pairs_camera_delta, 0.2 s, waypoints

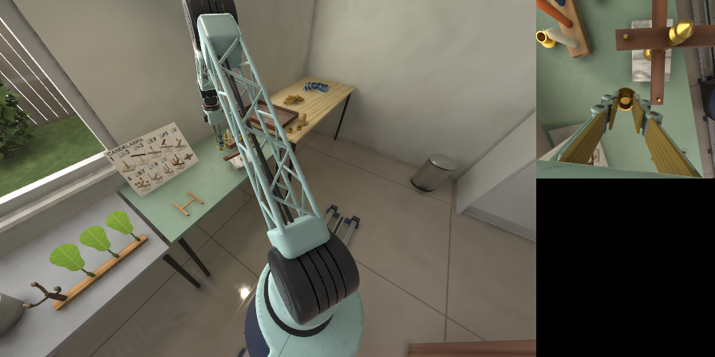R -312 -232 1160, -1 67 74, 50 65 -58, 28. Base. Camera 1602, 0 -69 -73

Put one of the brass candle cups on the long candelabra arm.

position x=+25 y=+15 z=-43 rotation rx=-1.6 ry=+0.5 rz=-0.5 grip=-28
